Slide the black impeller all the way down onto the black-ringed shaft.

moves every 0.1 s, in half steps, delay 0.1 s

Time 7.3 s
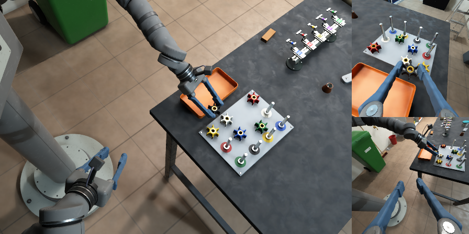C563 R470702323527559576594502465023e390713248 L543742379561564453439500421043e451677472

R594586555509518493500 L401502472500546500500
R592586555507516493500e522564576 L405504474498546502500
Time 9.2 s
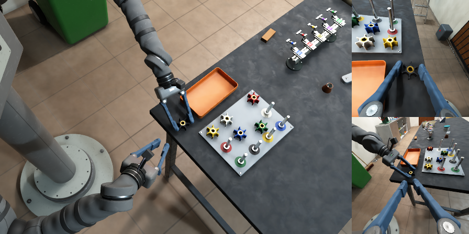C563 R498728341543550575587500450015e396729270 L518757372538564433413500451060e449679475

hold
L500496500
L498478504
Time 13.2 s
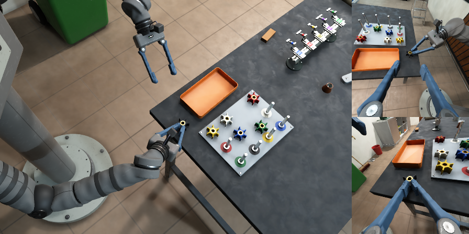C563 R515757370543550575587500450003e407735297 L499726404538564433413500451060e424659510

R500458500
R500444500
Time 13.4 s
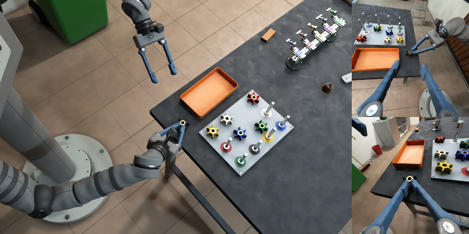C563 R515754370543550575587500450003e408735297 L499726404538564433413500451060e424659510

R500446500
R500464500
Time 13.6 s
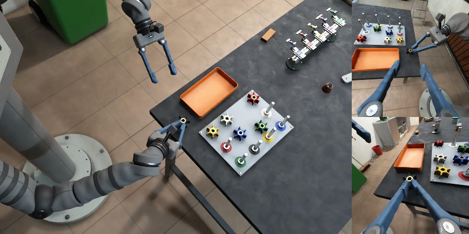C563 R515749370543550575586500450003e409734296 L499726404538564433413500451060e424659510

hold
hold
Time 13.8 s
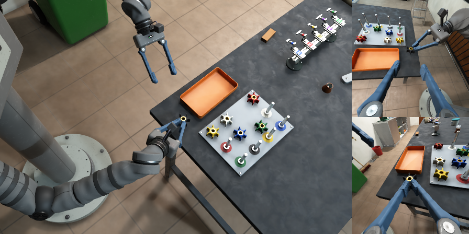C563 R515747370543550575587500450003e409733295 L499726404538564433413500451060e424659510

R500498500
hold
R502496500500502500500
R514482495500506500500
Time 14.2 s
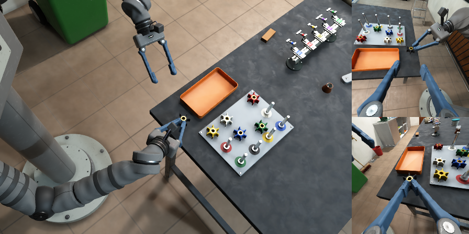C563 R515747370543550575587500450003e409733295 L499726404538564433413500451060e424659510

R529464489500514500500
R550438483500522500500
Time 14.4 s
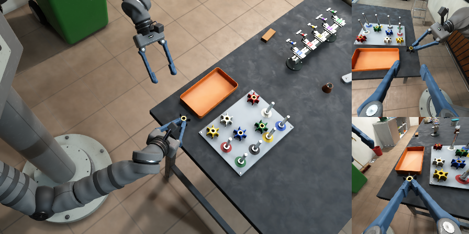C563 R516746370545550574586500448003e410733295 L499726404538564433413500451060e424659510

R566424477500528500500e536482518
R581420471500532500500e546474519
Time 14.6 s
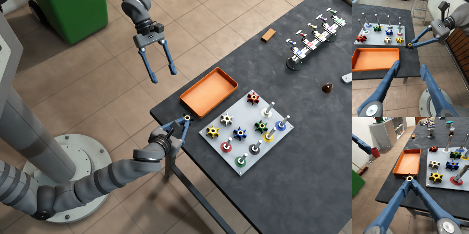C563 R520740368550550571582500443003e413731296 L499726404538564433413500451060e424659510

R589432467500534500500e551464507
R593454466500540500500e548462493
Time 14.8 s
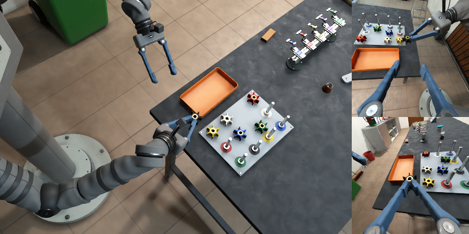C563 R527733366556550566576500435003e418728298 L499726404538564433413500451060e424659510

R591474466500542498500e543462490
R595488466500546498500e542462494
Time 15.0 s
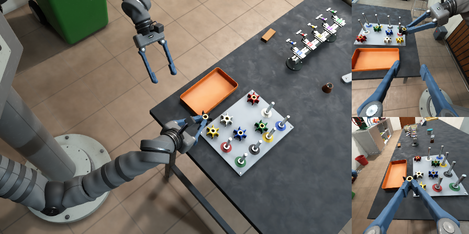C563 R536730363563551559568501427003e422725297 L499726404538564433413500451060e424659510

R601496463500546498500e545460507
R603500463500546498500e555446502
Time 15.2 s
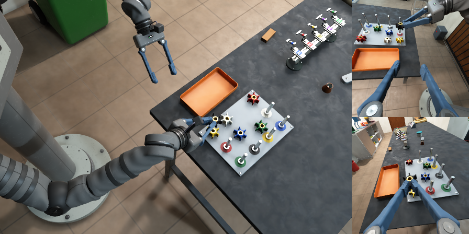C563 R544729360570550550558500419003e426721297 L499726404538564433413500451060e424659510

R599502468500542500500e568414475
R595502468500540500500e582376453
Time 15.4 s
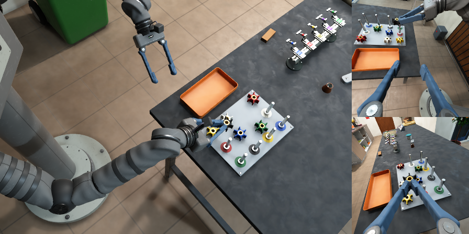C563 R553729358576550541547500412003e431716296 L499726404538564433413500450060e424659510

R593504464500540500500e588348457
R588506461500538500500e583346487
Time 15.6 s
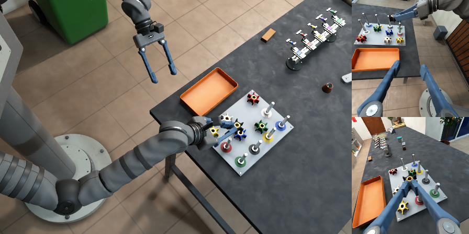C563 R561729356581550531536500407003e439703293 L499726404538564433413500450060e424659510

R588506457500538500500e573368529 L500500502
R576504460500534500500e554406555
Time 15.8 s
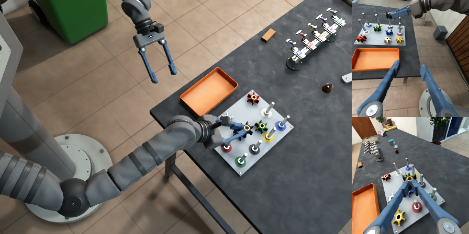C563 R569729353584550522525500403003e446691294 L499726404538564433413500450060e424659510

R555502470498526500500e534444557
R530508483498516500500e518474542
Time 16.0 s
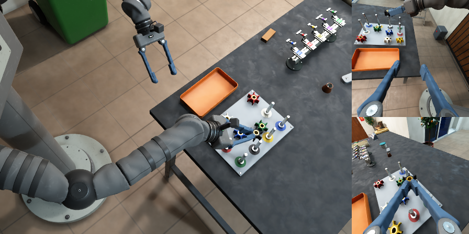C563 R575730350586550514516501401003e449685299 L499726404538564433413500450060e424659510

R515518492e507496529
R506522497
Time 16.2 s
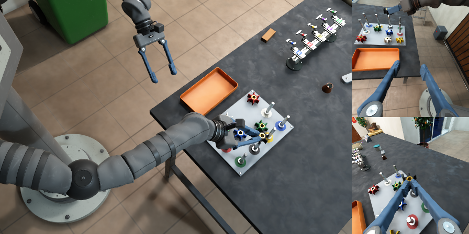C563 R578730349586550510511500401003e450684302 L499726404538564433413500451060e424659510

R502516500
L500500498
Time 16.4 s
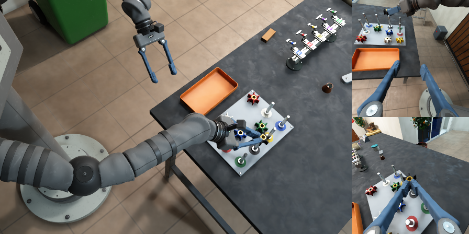C563 R578732349586550509511500401003e450685303 L499726404538564433413500451060e424659510

hold
hold
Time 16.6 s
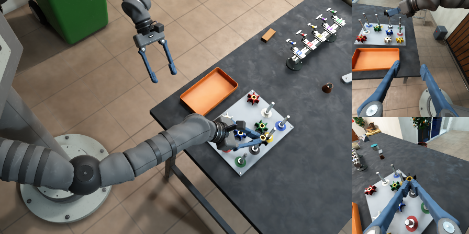C563 R578733348586550509511500401003e450685303 L499726404538564433413500450060e424659510

L500500500
R500502500
R500504500500504500500e504490504
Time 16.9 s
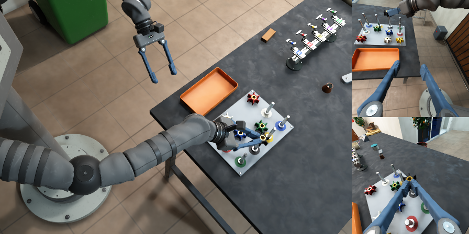C563 R578733348586550509511500401003e450685303 L499726404538564433413500451060e424659510

R500508498e505486508
R500510500500504500500
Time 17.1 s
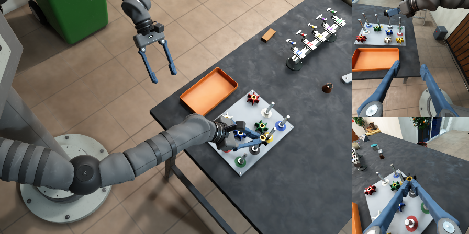C563 R578733348586550509510500400003e450684303 L499726404538564433413500451060e424659510

R500512500
R500514500
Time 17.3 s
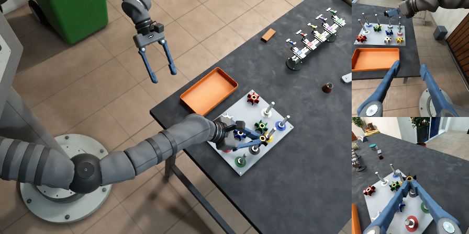C563 R578734348586550508509500400003e450684304 L499726404538564433413500451060e424659510

R500520500
R500532500e499506514
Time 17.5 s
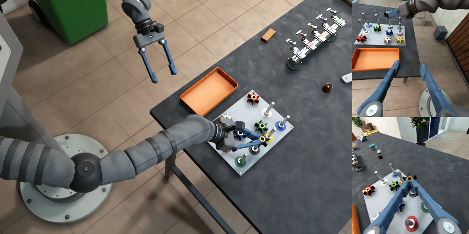C563 R578735348586550507509500400003e450685305 L499726404538564433413500451060e424659510

R500540500e500508518
R500544500e500510522
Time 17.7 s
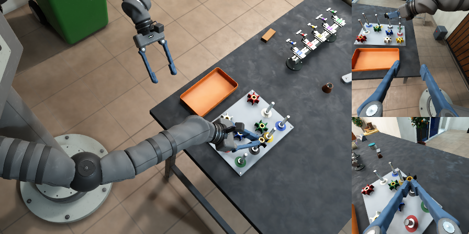C563 R578738348586550507509500400003e450685306 L499726404538564433413500451060e424659510

R500542500e498512522
R500536500
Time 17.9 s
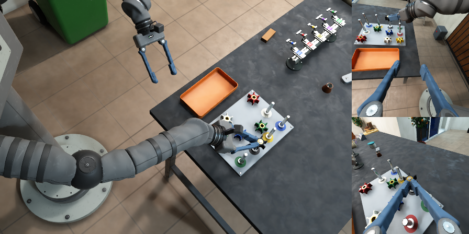C563 R578742348586550508509500400003e450686308 L499726404538564433413500451060e424659510

R500524500
hold
